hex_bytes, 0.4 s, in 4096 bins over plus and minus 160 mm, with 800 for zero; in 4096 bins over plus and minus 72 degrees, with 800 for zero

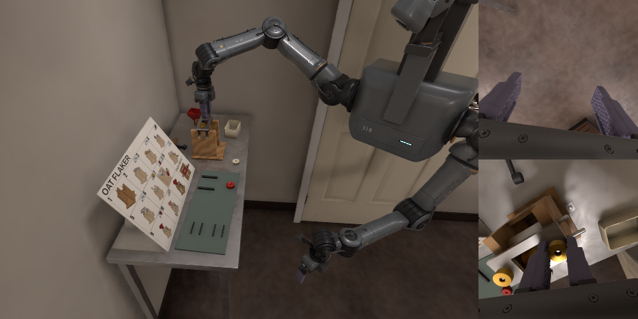R -151 588 1074, 0 100 0, 41 0 91, 25. L 277 967 511, -4 100 1, 86 3 50, 94. Base. Camera 1623, 0 63 78, 100 0 0

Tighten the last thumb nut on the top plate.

7FB7FC8027FF7FCD4DCAD800800800800800800000800800800
